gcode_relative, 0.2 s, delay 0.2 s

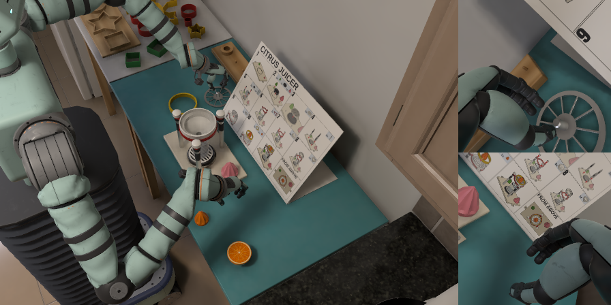R 389 -321 931, 0 1 -100, 99 10 0, 37, tips 13 14 105, 18 64 105, 4 64 105. L 590 137 856, 0 0 -100, -100 0 0, 24, tips 13 -21 104, 18 -58 105, 3 -58 105. Base. Camera 93 -875 1999, 28 52 -81, 88 -48 -1

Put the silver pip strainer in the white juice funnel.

T1 G91 G1 X0.0 Y0.0 Z0.0 A0.0 B0.0 C0.0 S37.0
T2 G91 G1 X0.3 Y0.5 Z-12.9 A0.0 B0.0 C0.0 S23.8
